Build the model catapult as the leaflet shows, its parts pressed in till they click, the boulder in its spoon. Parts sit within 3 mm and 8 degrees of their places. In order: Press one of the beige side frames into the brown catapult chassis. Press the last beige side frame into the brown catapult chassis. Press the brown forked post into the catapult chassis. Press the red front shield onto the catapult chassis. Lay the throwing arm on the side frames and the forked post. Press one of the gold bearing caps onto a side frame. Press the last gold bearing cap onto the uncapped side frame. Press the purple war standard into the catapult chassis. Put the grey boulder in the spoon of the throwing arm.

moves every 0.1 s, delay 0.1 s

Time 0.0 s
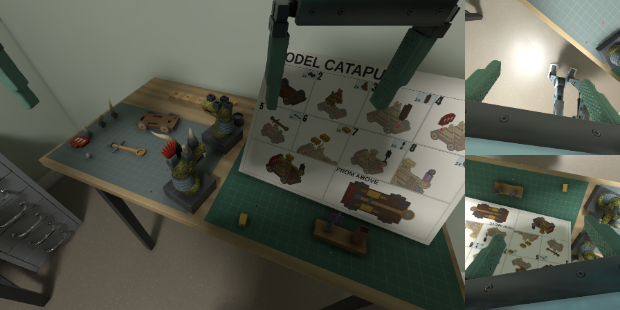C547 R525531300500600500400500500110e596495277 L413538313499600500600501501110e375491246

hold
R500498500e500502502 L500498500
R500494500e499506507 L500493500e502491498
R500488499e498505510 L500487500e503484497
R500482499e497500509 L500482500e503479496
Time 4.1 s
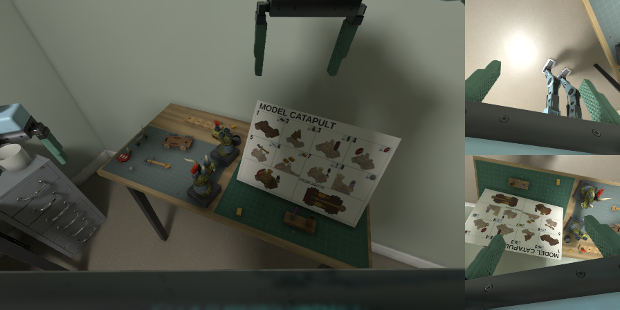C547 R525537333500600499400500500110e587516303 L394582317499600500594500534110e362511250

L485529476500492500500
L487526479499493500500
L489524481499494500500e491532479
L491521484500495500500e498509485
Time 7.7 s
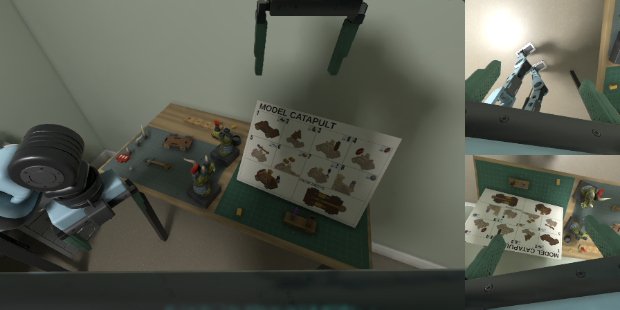C547 R525537332500600499400500500110e587516303 L436604297500600500569500572110e369572268

L500499500500501500500e494476502
Le495477502
Le496478502
Le496479502
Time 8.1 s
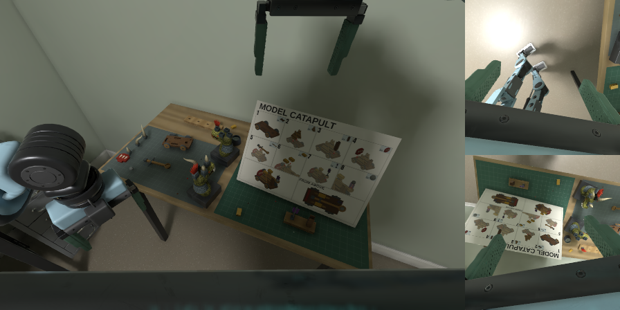C547 R525537332500600500400500500110e587516303 L436604298500600500569500572110e366562269

Le497480502
Le498480502
Le499480502
L500500500500500501500e499480503
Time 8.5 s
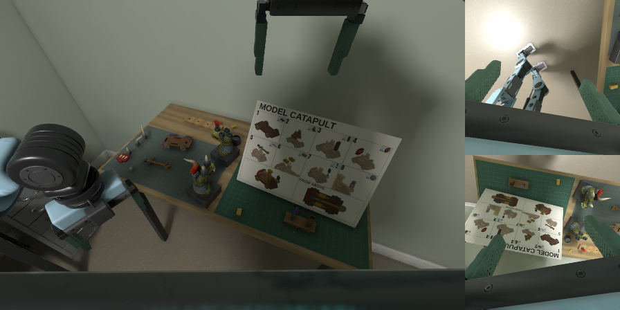C547 R525537332500600500400500500110e587516303 L436604297500600500569500572110e365553270

L499500500e500480502
Le500481501
Le500481501
Le501481502
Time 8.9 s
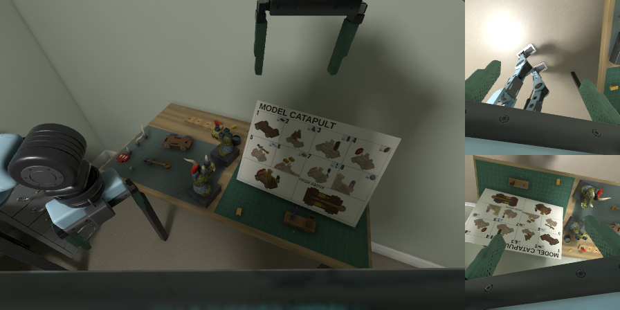C547 R525537333500600500400500500110e587516303 L436604298500600500569500572110e365544271

Le502480502
Le503479502
Le503479502
L499500500e504478502
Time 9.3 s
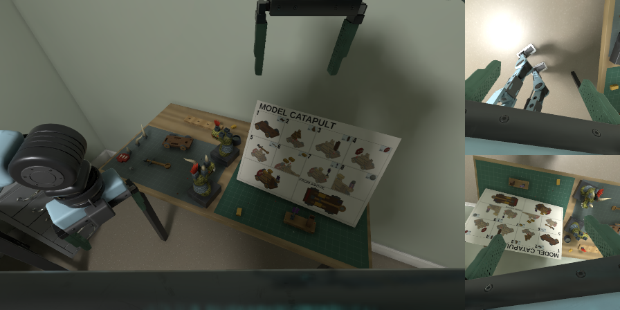C547 R525537333500600500400500500110e587516303 L436604298500600500569500572110e366535272

Le505477502
Le507477502
Le507479502
hold
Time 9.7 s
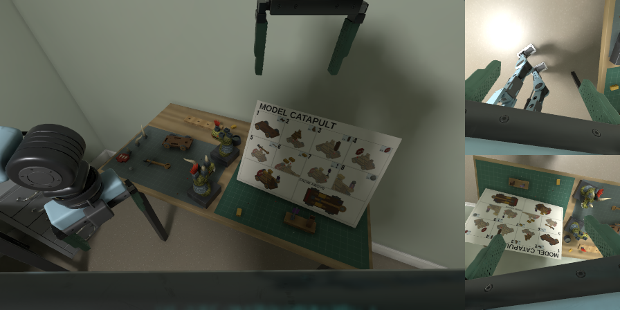C547 R525537332500600500400500500110e587516303 L436604297500600500569500572110e368525272

hold
hold
hold
hold
B500500499
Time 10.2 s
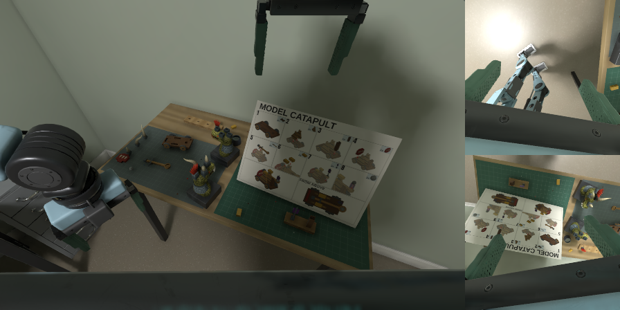C547 R525537332500600500400500500110e588516303 L436604297500600500569500572110e369522273

B501501495
L499500500 B503501489
B505502482
B506503475
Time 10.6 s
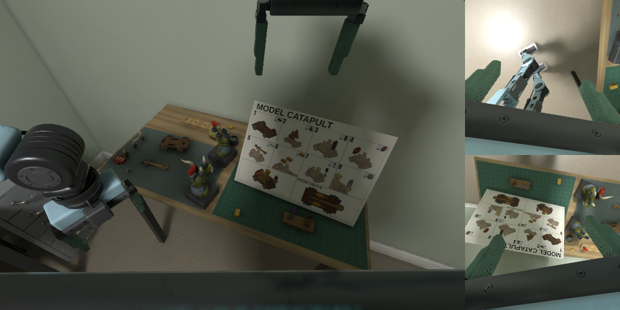C547 R525537332500600500400500500110e587516304 L436604297500600500569500572110e368523272

B507504467
B509504461
B511505455
B513505449
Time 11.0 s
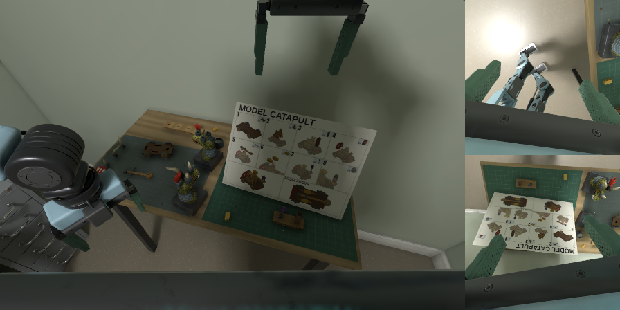C547 R525537332500600500400500500110e587516304 L436604297500600500569500572110e368523270

B514506444
B515506439
B516507434
B517507430
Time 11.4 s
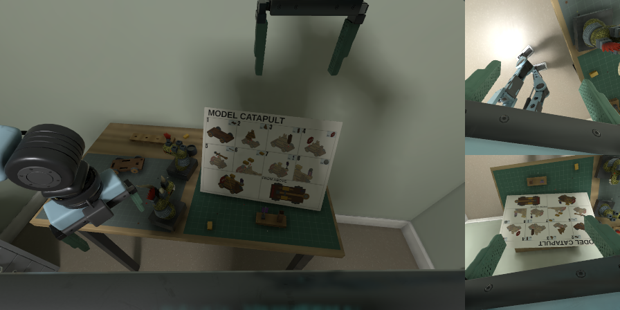C547 R525537332500600500400500500110e586516304 L436604297500600500569500572110e368523268

B517507427
B518507423
B519508421
B520508419
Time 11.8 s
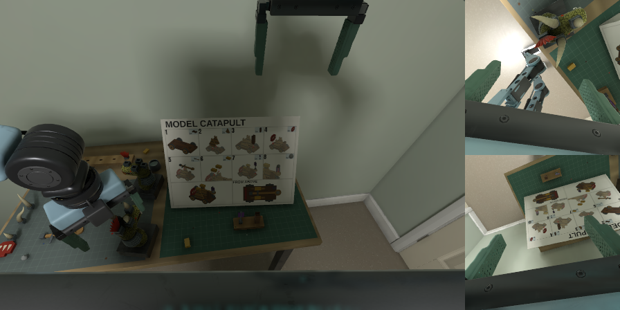C547 R525537332500600500400500500110e586516305 L436604297500600500569500572110e368523267

B520508418
B520508418
B520509418
B520508418
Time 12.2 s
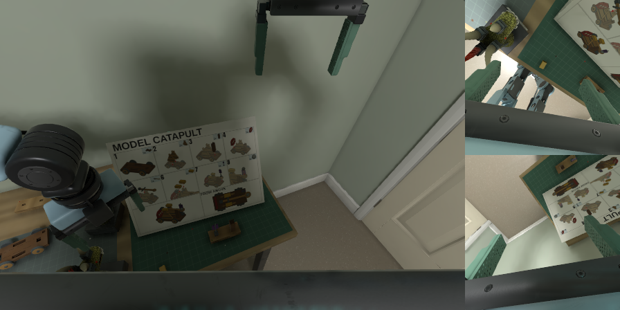C547 R525537332500600500400500500110e586516305 L436604297500600500569500572110e368523267

B520508419
L501500500 B519508421
B519508424
B518507427
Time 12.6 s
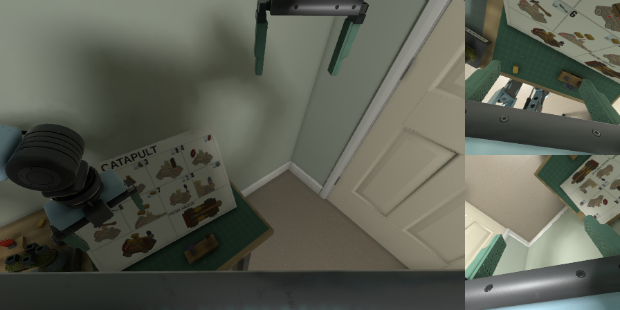C547 R525537332500600500400500500110e586516304 L436604297500600500569500572110e368522267

B517507430
B516507434
B515506439
B513505444
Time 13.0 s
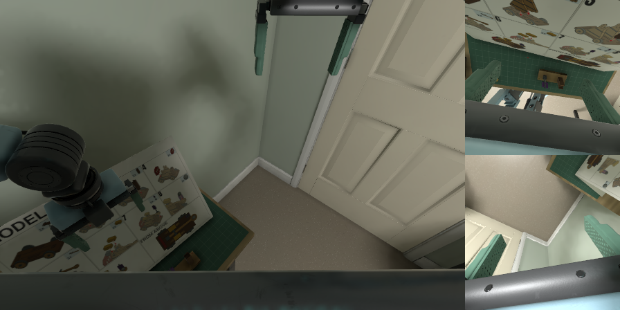C547 R525537332500600500400500500110e586516304 L436604297500600500569500572110e368523269

B512505450
B511505456
B509505462
B507504468
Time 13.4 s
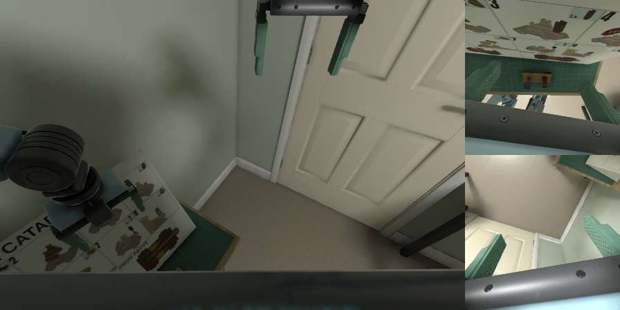C547 R525537332500600500400500500110e587516304 L436604297500600500569500572110e368523270

B506503475
B504502481
B503501488
hold
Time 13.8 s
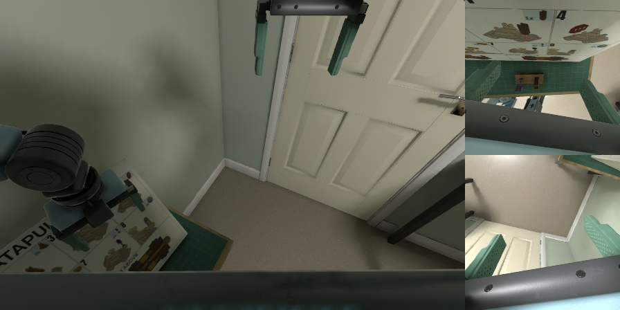C547 R525537332500600500400500500110e587516303 L436604297500600500569500572110e368523272

hold
hold
hold
hold
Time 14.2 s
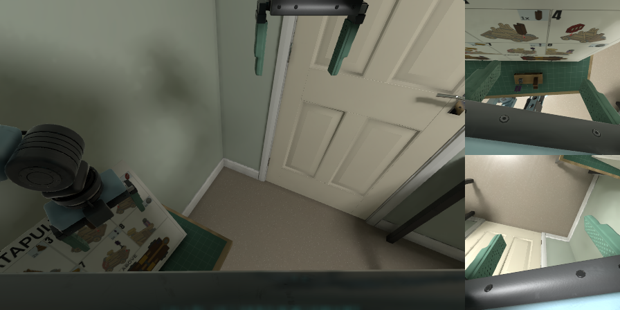C547 R525537332500600500400500500110e588516303 L436604297500600500569500572110e369523273

hold
L498493503500504500463e496504496
L495485506500510500500e493506492
L490475510500517500500
L486466515500523500500
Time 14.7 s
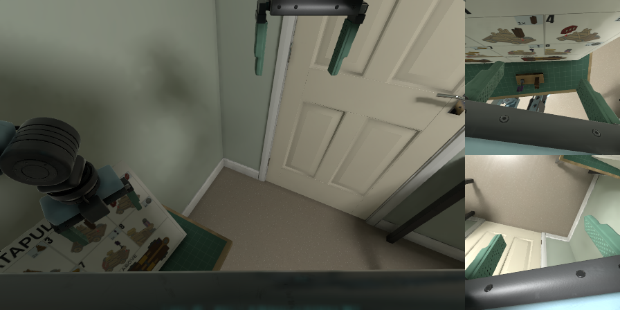C547 R525537332500600500400500500110e587516303 L435601298500600500574500567095e367524271

L484456520500530500500
L481452522499534501500
L478458523499535501500
L477470523500535500500e499496494
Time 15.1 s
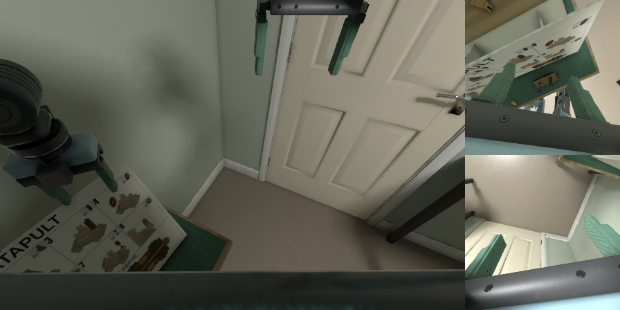C547 R525537332500600500400500500110e587516303 L428583306500600500595500530073e364521264

L475484523500533500500e498499495
L473497522500531501500
L471511522500530501500
L469523523500530500500
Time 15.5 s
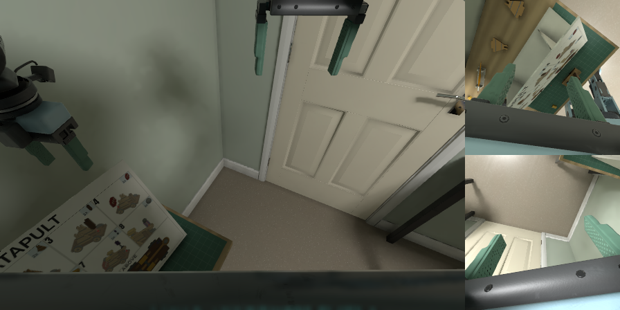C547 R525537332500600500400500500110e587516303 L417574316501600500598499480073e363521262

L469536523500533500500
L472545521500536501500e499514504
L478550518500538501500e501513507
L484551516500539500500e502514509
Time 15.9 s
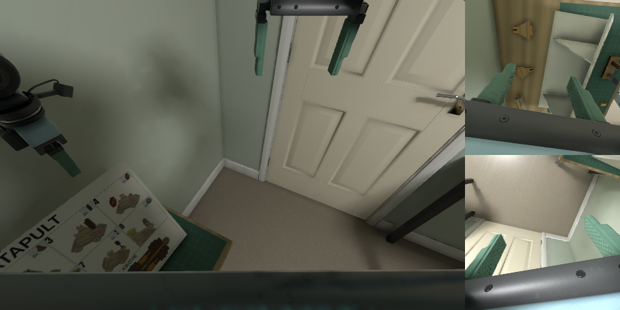C547 R525537332500600500400500500110e588516303 L404589326500600499577499436073e362528263

L489553513500539500500e503515512
L492553511501539500500e505515513
L495554509501539500500e506516514
L497553508501539499500e508517516
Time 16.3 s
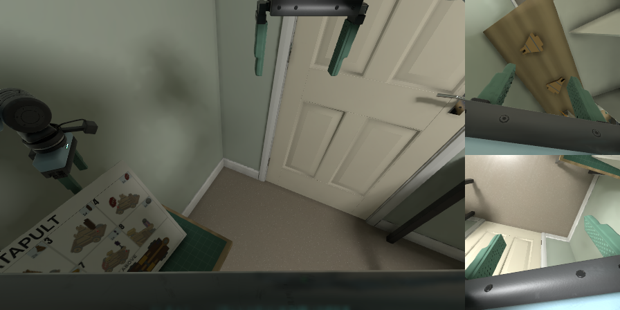C547 R525537332501600499400501500110e587516303 L398612332500600499528499404073e363534268

L498555506500537500500e510519518
L498550507500533500500
L499543505500525500500
L499537503501517500500e506523508
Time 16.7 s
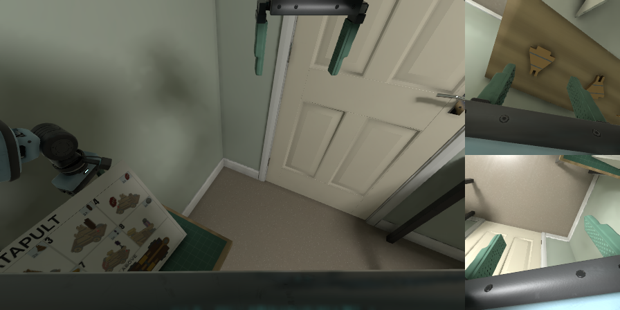C547 R525537332500600500400500500110e587516303 L396635335500600499474499404073e368542276

L500527502501509500500
L500519500
L500508501
L500503500
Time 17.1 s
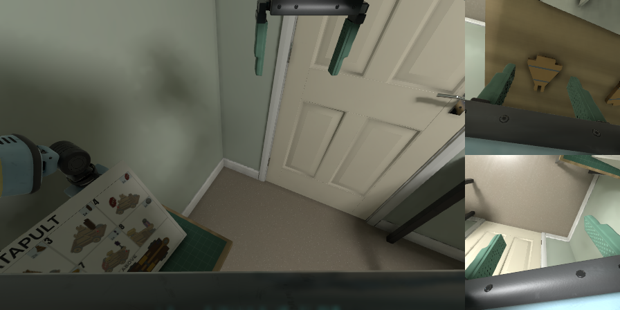C547 R525537332500600500400500500110e588516303 L396648336500600500458500409073e370550278

L501500500
hold
L500501500
L501505498
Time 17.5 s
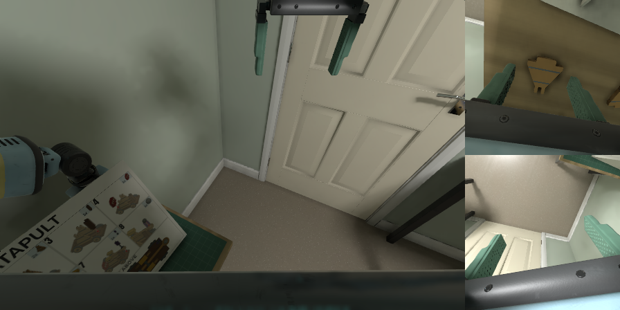C547 R525537332500600500400500500110e587516303 L396648336500600500459500409073e370550279

L502510497500499499500
L503514497
L502516498500499500500
L501513499
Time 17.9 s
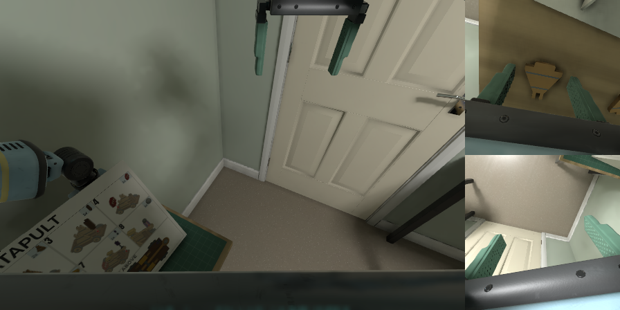C547 R525537332500600500400500500110e587516303 L396652335501600500459500409073e371552279

L500509499
hold
L500501500
hold
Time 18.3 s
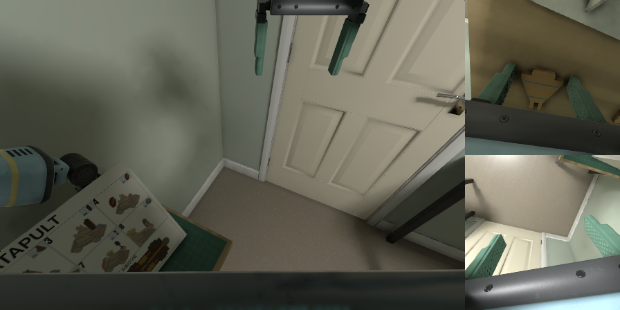C547 R525537332500600500400500500110e587516303 L397656335500600500460500408073e372555280

hold
L500500500500500500460
L500500500500500500460
L500500500500500500460
L500500500500500500460
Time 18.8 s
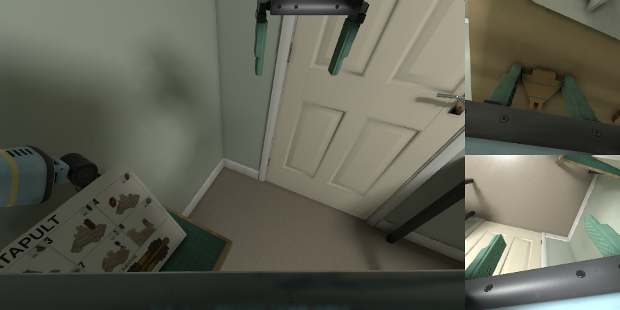C547 R525537332500600500400500500110e587516303 L397656335500600500460500408056e372555280

L500500500500500500490
L500500500500500500490
L500500500500500500490
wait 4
R496506501500498503460e504501498 L500491500
R492514502500496507460e508507499 L501481501
R487524502499493512460 L504475505500503501500
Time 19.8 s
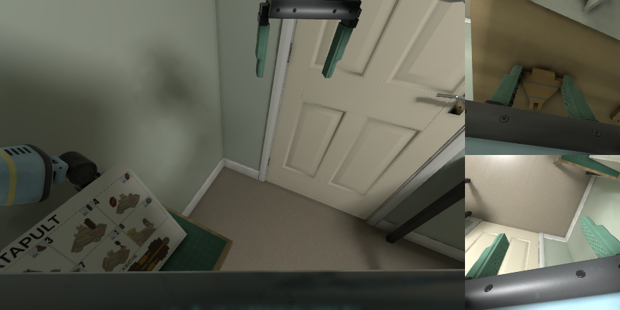C547 R524539332497600500400497498093e588516303 L397654335500600500460500408055e372554280

R482535504498490516460 L508475509500508502500
R476543506497487521460 L515469520502515503500
R472548505496485525468 L522464529503521505500e513483517
R471551504494484526500 L528462534504525506500e519481522
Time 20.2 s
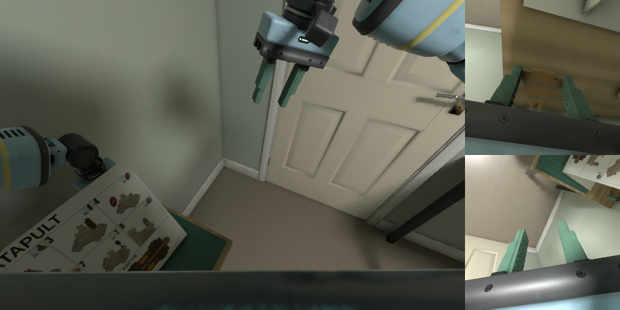C547 R515555334471595493406470482035e593530305 L402641342497600503445500416055e372549281

R472550503493484525500 L531461537506528506500
R473546503492485523500 L532461538507529505500
R475543501492487520500 L533462537507529505500
R478535498494491514500 L536461533510530505500
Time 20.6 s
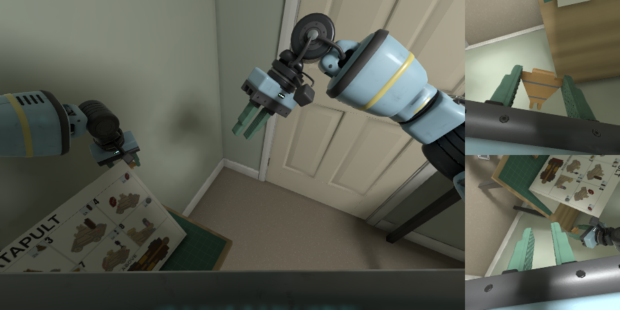C547 R503577335443577473430437468025e593554305 L415624358492599514415500447055e380541290

R481527495497495507500 L539460527512529504500e513481509
R485518493499498503500 L539461516513526503500e507480503
R489513494 L538465505514523502500e501484498
R494507496 L538470492515521500500e493487493
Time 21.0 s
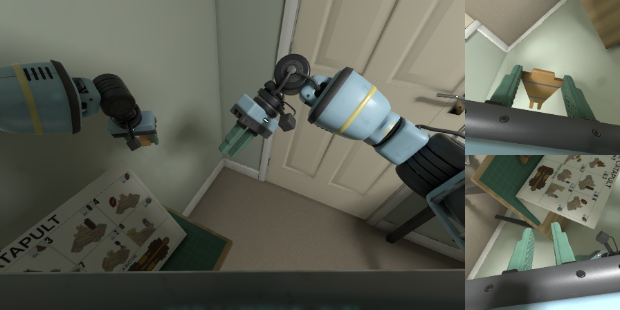C547 R495588333437569465439428467025e588565304 L432607368495594535401500487055e387533294

L539476480515521499500
L544484470514525498500
L548488463513530497500
L549498457510533496500
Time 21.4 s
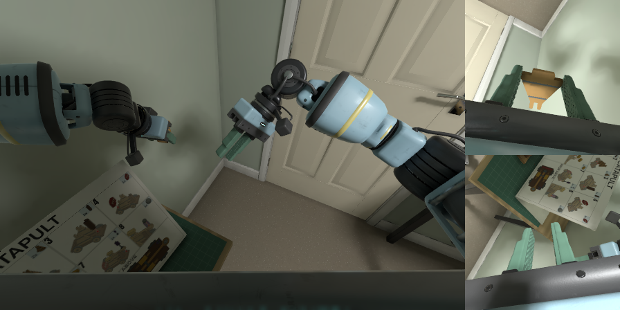C547 R494588332437570465439428466025e587566304 L451597357513583554403500523055e382529290

L547504455507534496500
L544508457505534496500
L540509460504531495500e500504500
L533508465503526496500e502502502
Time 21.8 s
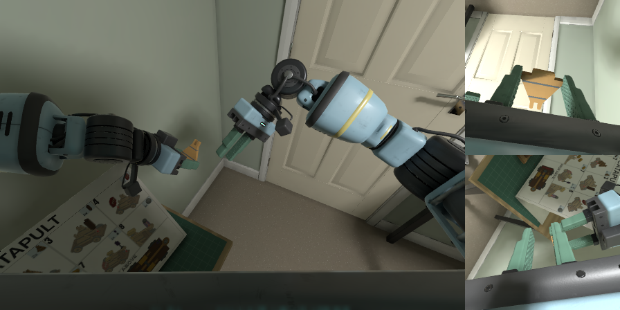C547 R494589332437570465439428466025e587566304 L471599339544576548426500568055e379532287

L526506471502521497500
L518506479501515497500
L512503487500510498500
L506502493500505499500
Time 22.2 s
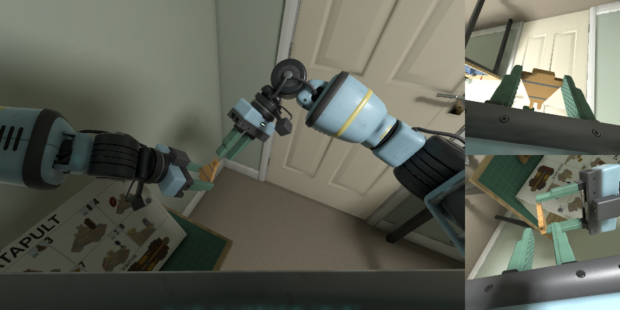C547 R494589332437570465439428467025e587566304 L482601328560572536449500586055e380533289

L502501498500502500500
L500500500
hold
R500501500
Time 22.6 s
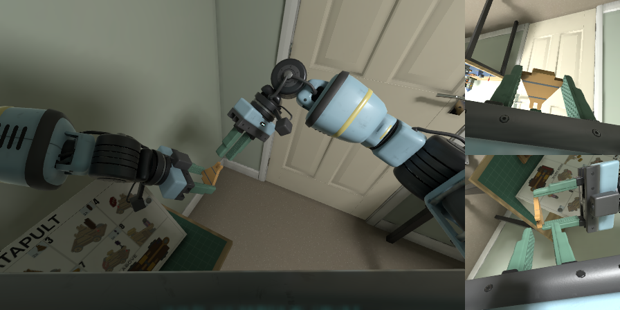C547 R494589332437570465439428466025e587566304 L483601326561572533452500588055e381533289

R499506496499500499500
R497512493
R492515491
R489515491
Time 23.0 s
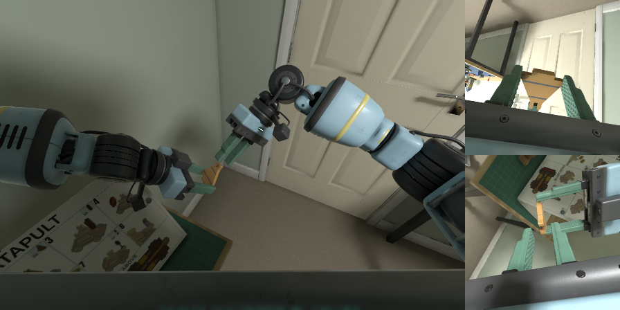C547 R493592330438570465438429467025e587567304 L483601327561572533452500587055e381533289

R489513493
R492509496
R496504498
hold
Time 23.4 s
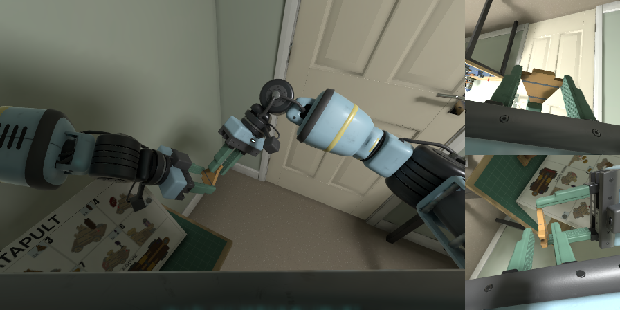C547 R489597328438570465438429467025e585571303 L483601326561572533452500587055e381533289

hold
R500500500499500500475
hold
hold
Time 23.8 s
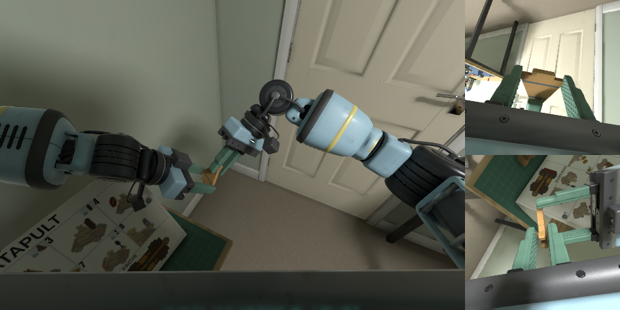C547 R489597327438570464438428468009e585571303 L483601327561572533452500587055e381533289

hold
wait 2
L500500500500500500517
hold
hold
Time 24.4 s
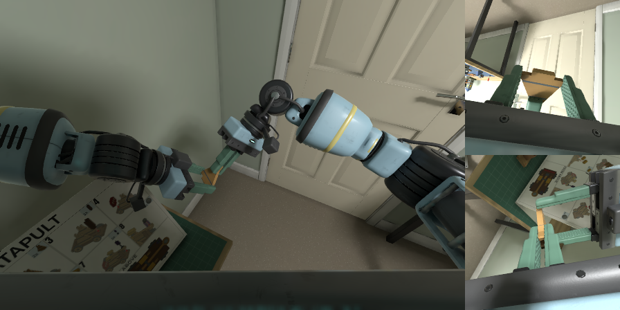C547 R489597327438570464438428468007e585571303 L483601327561572533452500587062e381533289

hold
hold
hold
R503498502 L497497498
R506493504 L492491496
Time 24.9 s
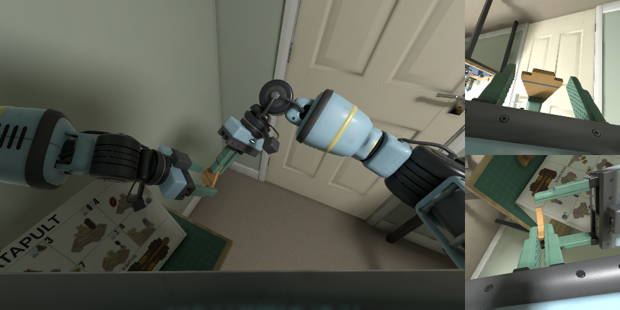C547 R489597327438570464438428468007e585571303 L483601326561572533452501587072e381533289

R508489505 L486486493499499502500
R508488504 L482483490497497505500
R504490501 L483485489494494510500
R497492498e500492503 L484490490491491515500
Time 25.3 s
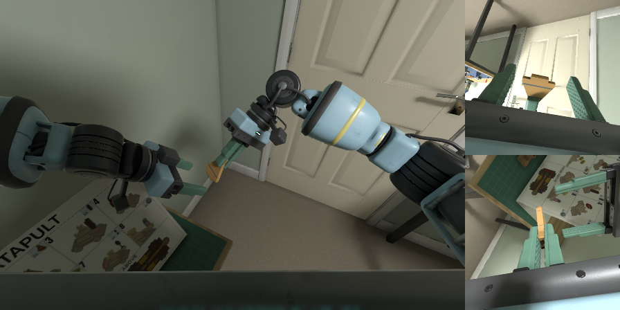C547 R492593329438570464438428468007e587569304 L476595323556576533448501586072e377527285

R493494496e498493503 L485495493487488519500
R492495495e496497502 L485498495483486523500
R494496496 L482499498483491524500
L478498500484500522500
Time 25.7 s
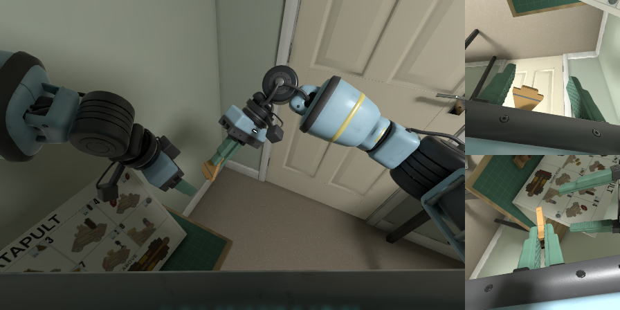C547 R489590328438570464438428468007e586566305 L469593320525594522434500575072e386513287

L477498502486507517500
L479498505490512512500e501509506
R499500500 L482499505494513508500e495515504
L486499504496511505500
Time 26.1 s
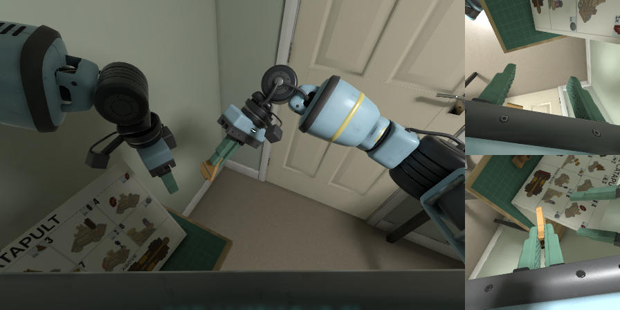C547 R489590327438570464438428468007e586566305 L460592321504600503444500583072e392511291

L492498503498507503500
hold
L499501500
hold
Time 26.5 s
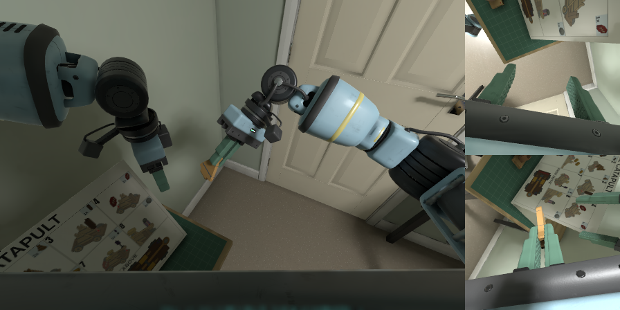C547 R489590328438570464438428468007e585566305 L457591322501600500451501587072e391514291

hold
B498501502
B492504508
B482509517
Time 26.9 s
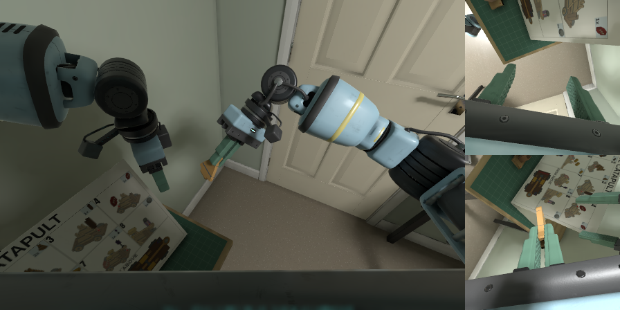C547 R489590327438569464438428468007e586566304 L457592322500600500451501587072e391514291

B473514525
R497498496501500499500 B464517533
B457520540
B451523545
